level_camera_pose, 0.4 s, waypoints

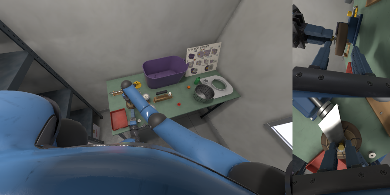R -132 738 409, 0 100 1, 96 0 -26, 22. L -115 776 329, -14 0 99, 0 100 0, 47. Base. Camera 853, 0 85 52, 100 0 0
R467684352500600501596500474022 L471694332486500599500600500047 B500500500

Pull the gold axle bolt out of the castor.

R467684352500600500547500412022
